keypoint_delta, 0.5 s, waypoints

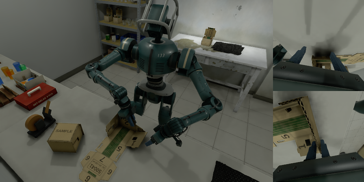R -17 704 596, 33 93 -18, 49 0 87, 16. L 91 728 502, -42 87 26, -69 -11 -72, 81. Base. Camera 782, 0 62 79, 100 0 0

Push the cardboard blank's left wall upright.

R501506500506501514491501487 L500500500 B500500500
